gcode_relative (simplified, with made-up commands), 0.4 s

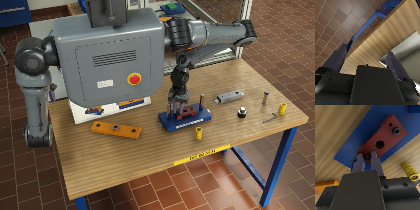R 216 -335 70, 0 0 -100, -53 -85 0, 19. L 380 300 132, 0 0 -100, 63 -77 0, 94. Base. Camera -938 119 1144, 73 -22 -64, -29 -96 0

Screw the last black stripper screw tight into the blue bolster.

T1 G91 G1 X0.0 Y0.2 Z1.9 A0.0 B0.0 C23.3 S19.0
